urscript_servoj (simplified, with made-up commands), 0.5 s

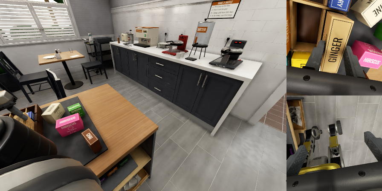R joints 118 55 -88 131 -61 98 -102, 290 -179 266, 0 0 -100, 0 -100 0, 110. L joints 99 139 -88 88 93 -94 25, 39 654 135, 18 -7 -98, 95 -24 19, 37. Torso joints 444. Base. Head 35 35. Camera 111 51 473, 66 47 -58, 58 -81 0
right: servoj([2.0645, 0.9561, -1.5431, 2.2823, -1.0697, 1.7022, -1.7765])
right: rq_move(0)
left: servoj([1.7342, 2.4304, -1.5377, 1.5349, 1.6299, -1.6473, 0.4396])
left: rq_move(169)
set_torso([0.444])
set_base([0.000, 0.000, 0.0000])
set_head([0.6181, 0.6191])

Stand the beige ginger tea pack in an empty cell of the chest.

left: servoj([1.7437, 2.4293, -1.5586, 1.5294, 1.6251, -1.6295, 0.4326])
left: rq_move(174)
set_base([0.000, 0.000, -0.0003])
